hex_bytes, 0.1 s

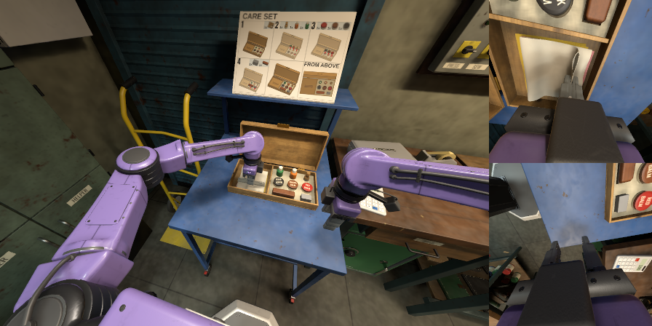R 246 445 234, 0 100 0, 26 0 97, 44. L 28 547 457, 0 100 1, -26 1 -97, 2. Base. Camera 1413, 0 69 72, 100 0 0

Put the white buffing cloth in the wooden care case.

80080080080080080088A7FF80681286A7FC7FCFD0800800800
